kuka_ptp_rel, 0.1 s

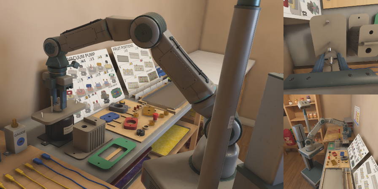R joints -52 39 -9 74 6 68 99, 473 443 144, 0 -1 -100, -83 -56 1, 36. Torso joints 448. Base. Camera -482 594 563, 82 -44 -35, -44 -89 9

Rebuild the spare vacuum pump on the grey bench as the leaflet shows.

PTP_REL {A1 -0.01, A2 0.03, A3 0.01, A4 0.06, A5 0.00, A6 -0.09, A7 0.00}
GRIP(26.0)
